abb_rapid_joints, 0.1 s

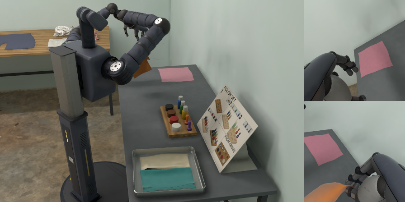R joints 124 9 -91 101 83 -99 102, 478 34 388, 8 -4 -100, 97 -24 9, 0, tips 17 33 124, 24 45 124, 6 43 124, -10 43 56, -22 42 51. L joints 85 53 -52 102 79 -83 18, 571 231 373, 10 -4 -99, -89 45 -10, 50, tips 15 -14 124, 24 -79 126, 7 -80 125, -10 -40 66, -22 -39 60. Torso joints 669. Base. Camera -864 -1360 1070, 62 60 -50, 69 -72 -1
T_ROB_R: MoveAbsJ [124.0,9.4,-91.5,100.9,82.8,-98.6,101.6], vmax, fine, tool0;
T_ROB_R: g_MoveTo 0.0;
T_ROB_R: Set_thumb [16.5,33.4,123.5];
T_ROB_R: Set_index [24.4,45.4,124.0];
T_ROB_R: Set_middle [5.6,43.3,123.6];
T_ROB_R: Set_ring [-10.2,43.1,56.1];
T_ROB_R: Set_little [-22.0,41.7,51.0];
T_ROB_L: MoveAbsJ [85.1,52.9,-52.4,101.8,78.6,-83.4,18.4], vmax, fine, tool0;
T_ROB_L: g_MoveTo 50.4;
T_ROB_L: Set_thumb [14.7,-14.2,124.3];
T_ROB_L: Set_index [23.5,-79.3,125.6];
T_ROB_L: Set_middle [6.6,-79.8,125.1];
T_ROB_L: Set_ring [-10.1,-40.2,65.9];
T_ROB_L: Set_little [-21.5,-38.6,59.5];
Set_torso [669.1];
Set_base [0.0,0.0,0.0];

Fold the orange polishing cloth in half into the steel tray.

T_ROB_R: MoveAbsJ [123.9,9.8,-91.4,101.3,82.8,-98.6,101.6], vmax, fine, tool0;
T_ROB_R: Set_thumb [16.9,50.6,117.3];
T_ROB_R: Set_index [20.7,38.0,120.5];
T_ROB_R: Set_middle [5.0,37.6,120.1];
T_ROB_R: Set_ring [-10.4,43.4,56.0];
T_ROB_R: Set_little [-21.5,41.5,51.2];
T_ROB_L: MoveAbsJ [85.1,52.8,-52.4,101.8,78.5,-83.4,18.5], vmax, fine, tool0;
T_ROB_L: g_MoveTo 50.5;
T_ROB_L: Set_thumb [14.9,-14.7,124.3];
T_ROB_L: Set_index [23.6,-79.5,125.3];
T_ROB_L: Set_middle [6.6,-79.9,125.0];
T_ROB_L: Set_ring [-10.3,-41.0,65.2];
T_ROB_L: Set_little [-21.2,-38.6,59.5];
Set_base [0.0,0.0,2.9];
